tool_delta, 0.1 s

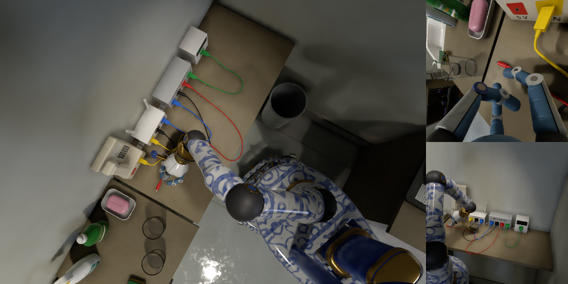R -192 1294 -1, -50 70 -51, 48 71 51, 31, tips 0 29 102, 18 11 147, -18 10 147. Base. Camera 1360, -1 99 11, 100 1 0

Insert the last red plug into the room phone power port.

R505502499500477479501t500500500i500500500m499500500 B500500500
